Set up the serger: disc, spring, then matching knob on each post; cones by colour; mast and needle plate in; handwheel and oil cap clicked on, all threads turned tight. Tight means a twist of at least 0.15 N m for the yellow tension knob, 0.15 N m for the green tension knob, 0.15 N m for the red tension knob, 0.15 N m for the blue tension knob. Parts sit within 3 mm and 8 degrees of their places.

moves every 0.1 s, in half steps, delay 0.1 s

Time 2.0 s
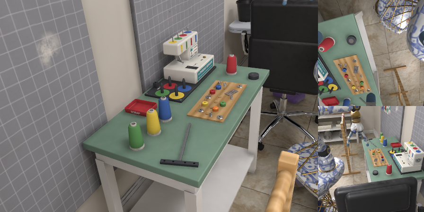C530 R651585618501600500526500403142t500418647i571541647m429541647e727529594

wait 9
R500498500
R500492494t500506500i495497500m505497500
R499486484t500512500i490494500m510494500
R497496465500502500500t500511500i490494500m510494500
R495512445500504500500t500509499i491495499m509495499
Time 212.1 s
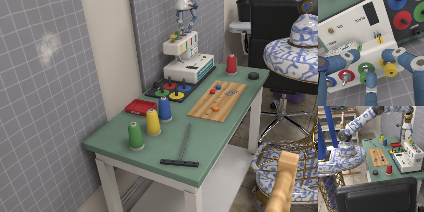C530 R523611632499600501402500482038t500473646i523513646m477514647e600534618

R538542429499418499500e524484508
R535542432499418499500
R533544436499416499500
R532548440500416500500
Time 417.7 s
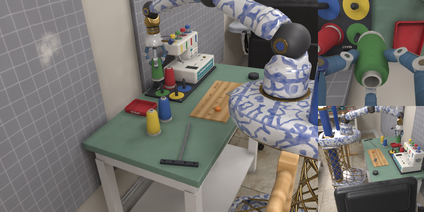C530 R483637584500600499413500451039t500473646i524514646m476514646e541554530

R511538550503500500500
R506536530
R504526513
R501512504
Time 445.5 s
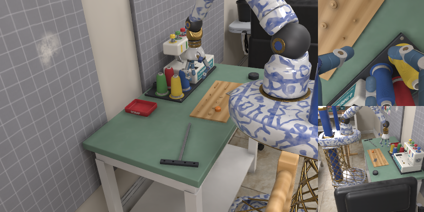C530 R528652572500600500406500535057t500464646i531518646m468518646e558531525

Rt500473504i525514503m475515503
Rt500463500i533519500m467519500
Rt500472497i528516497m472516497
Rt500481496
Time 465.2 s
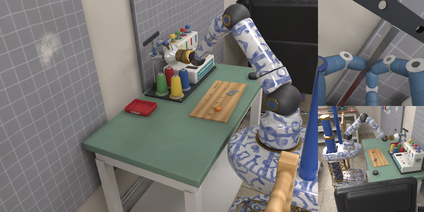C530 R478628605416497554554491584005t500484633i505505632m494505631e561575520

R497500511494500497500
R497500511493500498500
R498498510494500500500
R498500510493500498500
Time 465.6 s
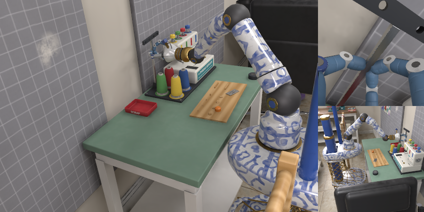C530 R477628608416501554554495584005t500484633i505505632m494505631e562575521

R497500511
R498500513496502498500
R498502513493502498500
R498500510493500498500
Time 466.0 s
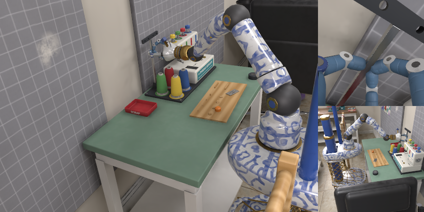C530 R476629610416504554554497584005t500484633i505505632m494505631e562576522

R500500511494500500500
R500504508496500498500
R498508504
R500510500
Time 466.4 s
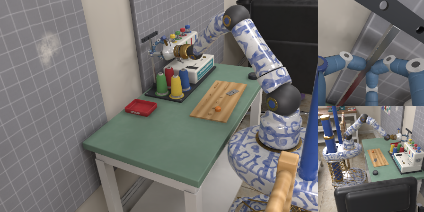C530 R476629612416507554554501584005t500484633i505505632m494505631e562577522

R500510500
R500510500
R500510500
R501510499
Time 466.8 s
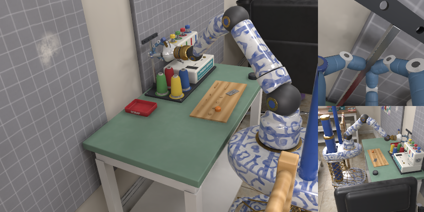C530 R476632613416507554554501584005t500484633i505505632m494505631e561578523

R501510499
R501512499
R500512500
R500508500
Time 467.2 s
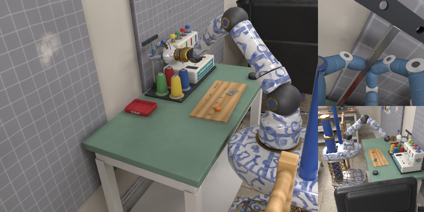C530 R476634612416507554554501584005t500484633i505505632m494505631e561579524

hold
hold
R503504500t499510493i497489495m506495494
Rt500508495i498491496m504496496
Rt500507496i499493497m502497497
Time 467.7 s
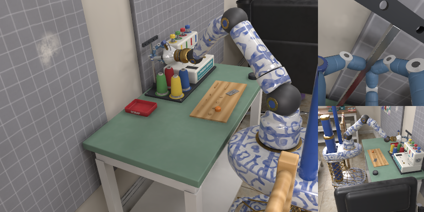C530 R476635612416507554554501584006t500483633i506505632m494505631e561579524

Rt500506497i500494498m501498498
Rt500505498i500495499m500498499
R500502500t500504498i500496499m499499500
Rt500503499i500497499
Rt500501500i500499500
Rt500500499i500500499m500500499
Rt500499500i501501500m499501500
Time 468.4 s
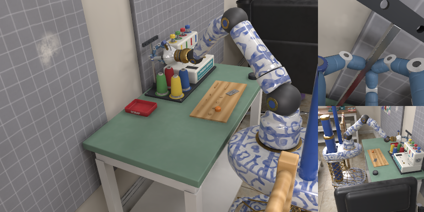C530 R476635612416507554554501584007t500483633i507505633m492506631e561579524

Rt500498499i502501499
Rt500498499m498501500
Rt500494499i506503499m493503500
Rt500494500i510505500m491504501
Rt500497500m492504501
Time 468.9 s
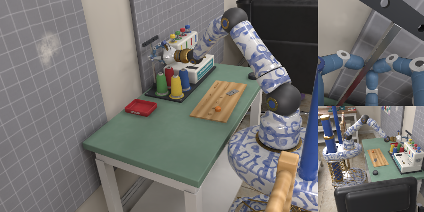C530 R476635612416507554554501584014t500479632i510507632m490507631e561579524

Rt500501500i506502501m495502501
Rm497501501
Rt500502500
hold
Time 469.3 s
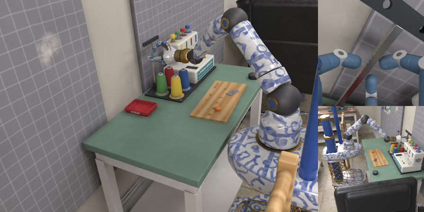C530 R476635612416507554554501584027t500477632i518511632m482511632e561579524

hold
hold
R503500500t500505500i496498500m504497500
R507500499
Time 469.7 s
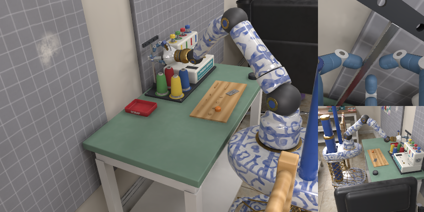C530 R476635612416507554554501584027t500478632i518511632m481511632e561579524

Rt500504500i496497500m504497500
Rt500504500i496497500m504498500
Ri496497500m504498500
Rt500499500i495498500m505498500
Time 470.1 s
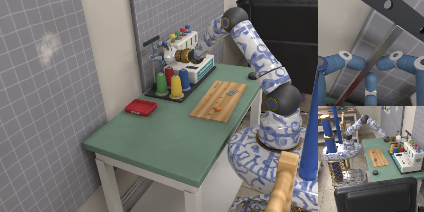C530 R477635612416507554554501584017t500483633i514508633m486508633e561579524

Ri495497500m501500500
Ri495497500m499500500
Ri495497500
Ri495496499
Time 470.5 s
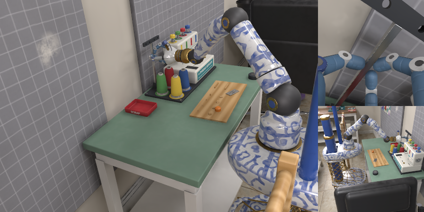C530 R477635612416507554554501584012t500482633i509506634m488507633e561579524

Rt500502499i498498498m502499499
R497500500t500505498i496497496m505497497
R494500500t500506497i496497495m506496496
hold
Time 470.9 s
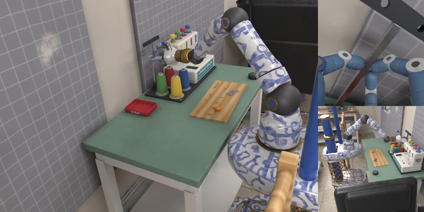C530 R477635612416507554554501584009t500482633i506505633m489506632e561579524

R499500501i496495496
hold
hold
Rt500504498i497496497m502498499
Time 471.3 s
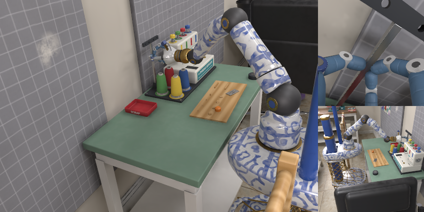C530 R476635612416507554554501584007t500483632i505505632m491506631e561579524

Rt500503499i498496498m501498500
Ri499496498m500499500
Ri500497499m500499500
Rt500502499
hold
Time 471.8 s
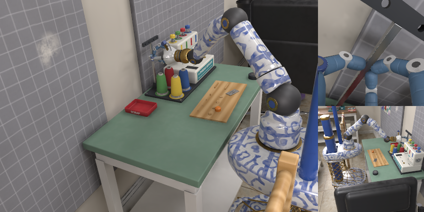C530 R476635612416507554554501584008t500483633i506505632m491506631e561579524

Ri500498499
Rt500501500i500499500m500499500
Rt500499500i501500500m499500500
Ri501501500m499501500
Rt500498500i502501500m498501500
Rt500498500i503501500m497502500
Rt500494500i507503500m494503501
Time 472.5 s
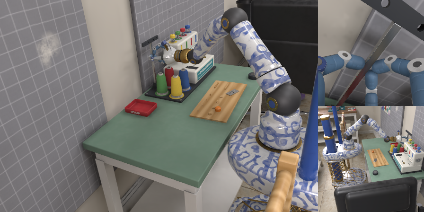C530 R476635612416507554554501584011t500481633i507506633m490506631e561579524

Ri511505500m492504501
Rt500498500
Rt500501499i506502500
Rt500502500
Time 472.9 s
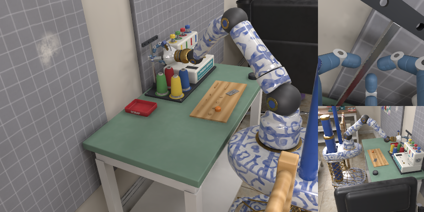C530 R476635612416507554554501584026t500476633i516511633m483510632e561579524

hold
R500498500
hold
hold
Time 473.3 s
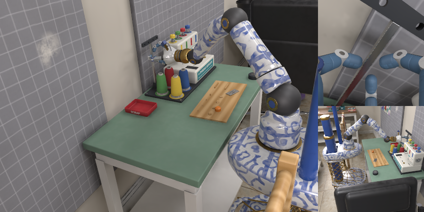C530 R476635612416507554554501584028t500478633i519511633m481511633e561579524

hold
hold
hold
hold
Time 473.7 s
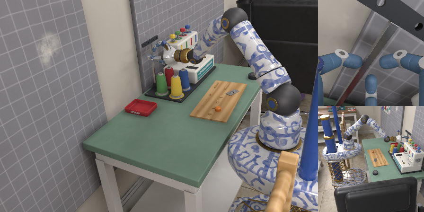C530 R476635612416507554554501584028t500478633i519511633m481511633e561579524

hold
hold
hold
hold
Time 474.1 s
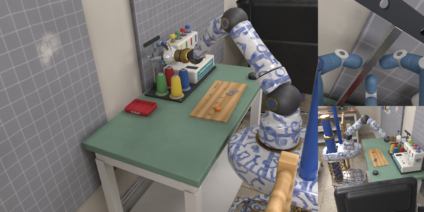C530 R476635612416507554554501584028t500478633i519511633m481511633e561579524

Rt500501500i499500500
R500500497t500506500i496497500m504497500
R503500494
Rt500505500i496497500m504497500
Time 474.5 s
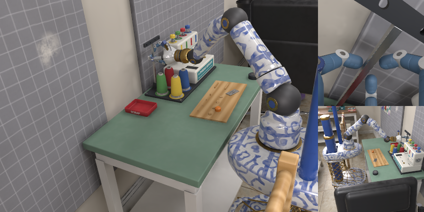C530 R476635612416507554554501584025t500480633i518510633m482510633e561579524

Rt500504500i495498500m504498500
Rt500499500i495498500m505498500
Ri500500499m505497500
Rt500502498i498498498m502498498
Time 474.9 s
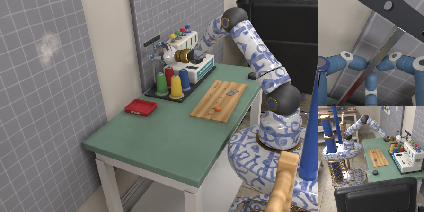C530 R477635612416507554554501584015t500484634i512508633m487508633e561579524

Rt500505497i497497497m503498497
hold
Rt500505498i497498498
hold
Rm501497498
Ri498497498
hold
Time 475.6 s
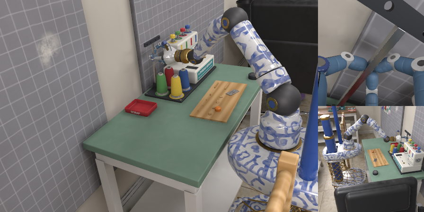C530 R477635612416507554554501584010t500485633i510507631m490507631e561579524

hold
R499498499t500503498i499498499m501498499
R496500498m500499500
R494500500t500502499i500498500
Ri500499500m499499500
R497500500
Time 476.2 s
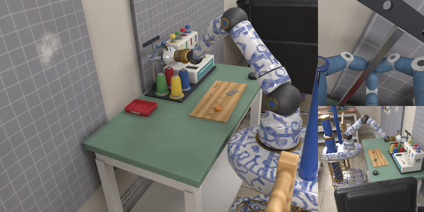C530 R476635612416507554554500584011t500485633i510507632m490508632e560579524

R496500498t500502499i500499500
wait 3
Rt500501500i500499500m500499500
R500498500t500500499i499500500m501500500
Rt500499500i501501500m499501500
Rt500499500m498501500
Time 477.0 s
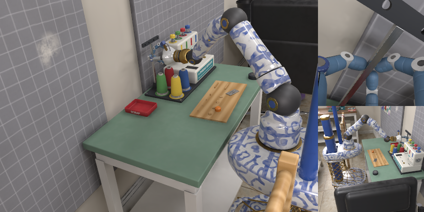C530 R475635611416507554554501584012t500484633i510508632m490508632e560579524

Rt500499500
Ri501500500m499500500
hold
Ri501500500
Ri502500500m499499500
Rt500501500m498499501
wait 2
Rt500494499i505502500m494503500
Rt500493499m493504500
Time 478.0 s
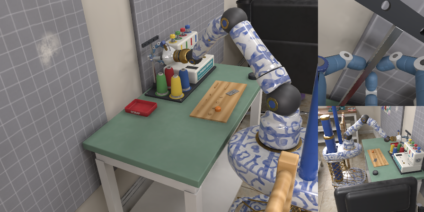C530 R475635611416507554554501584018t500482633i514509632m485509633e560579524

Rm494503500
Rt500499500m498501500
Ri501501500
hold
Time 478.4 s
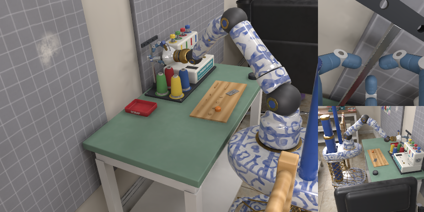C530 R475635611416507554554501584028t500477632i518511632m480512633e560579524

hold
R514498492t500495500i506503500m496502500
R530498483t500491500i508504500m493504500
R543490473504496496500
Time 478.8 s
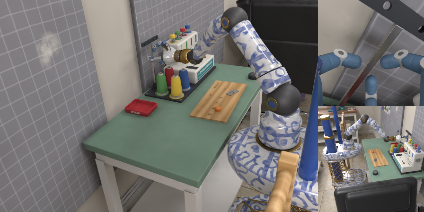C530 R478635610416507554554501584037t500473632i523513632m477513633e561577523

R548480466509490489500
R552464456516482479500
R558452448524474470500
R560454444528468466500
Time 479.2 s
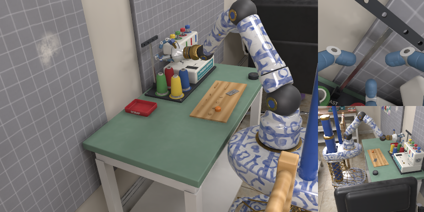C530 R487630602413512547546488588045t500469632i526515632m474515633e566571518

R557460444528466463500
R554472447528466463500
R554478449529464464500
R553490451528462466500
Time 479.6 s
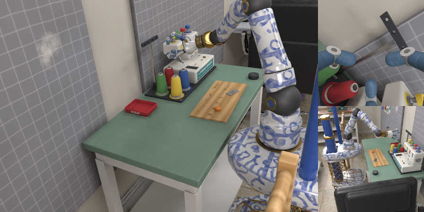C530 R499623590409527531519461590046t500469632i526515632m474515633e575562507

R551498452528464466500
R548504455528464466500
R547510456529462464500
R545516460528460466500
